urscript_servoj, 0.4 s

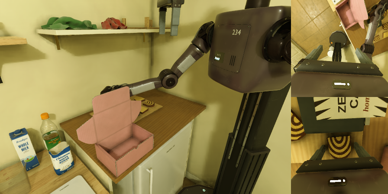R joints 36 7 -2 43 26 -88 113, 572 -344 920, -17 -12 -98, -61 79 1, 94. L joints 169 6 -125 100 -47 73 -172, 377 -6 1460, 0 0 -100, 0 -100 0, 110. Torso joints 937. Base. Camera 563 527 1472, -19 -89 -41, -98 20 0
servoj([0.6350, 0.1198, -0.0345, 0.7431, 0.4569, -1.5354, 1.9713]) # right
rq_move(36) # right
servoj([2.9490, 0.0988, -2.1887, 1.7437, -0.8188, 1.2735, -2.9982]) # left
rq_move(0) # left
set_torso([0.937])
set_base([0.000, 0.000, 0.0000])

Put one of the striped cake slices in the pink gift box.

servoj([0.6348, 0.1161, -0.0300, 0.7328, 0.4544, -1.5175, 1.9738]) # right
set_base([0.000, 0.000, 0.0001])
